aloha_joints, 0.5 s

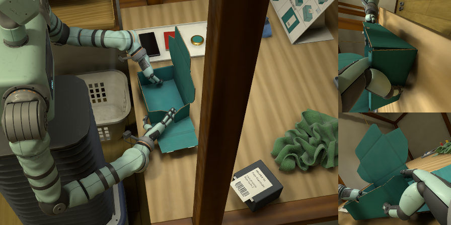R joints 2 19 -24 100 112 -34 -4, 392 -27 864, -3 98 -19, 98 7 18, 81, tips 12 15 101, 20 113 90, 3 117 96. L joints 7 32 -17 112 67 -61 -55, 440 181 817, 58 3 -81, -13 99 -6, 7, tips 10 -28 104, 17 -49 103, 4 -48 104. Torso joints 276. Base. Camera 309 -954 2082, 9 60 -79, 99 -17 -1
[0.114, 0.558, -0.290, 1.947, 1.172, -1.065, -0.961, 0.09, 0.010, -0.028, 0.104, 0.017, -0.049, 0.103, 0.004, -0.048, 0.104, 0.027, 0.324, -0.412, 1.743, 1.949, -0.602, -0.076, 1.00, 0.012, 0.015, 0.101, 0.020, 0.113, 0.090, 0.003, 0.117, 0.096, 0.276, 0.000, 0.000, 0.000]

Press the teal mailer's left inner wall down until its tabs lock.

[0.096, 0.534, -0.292, 1.961, 1.092, -1.058, -0.955, 0.00, 0.014, -0.039, 0.101, 0.017, -0.047, 0.103, 0.004, -0.045, 0.103, 0.030, 0.328, -0.414, 1.747, 1.943, -0.597, -0.068, 1.00, 0.012, 0.015, 0.101, 0.020, 0.114, 0.089, 0.003, 0.117, 0.096, 0.274, 0.000, 0.000, 0.000]
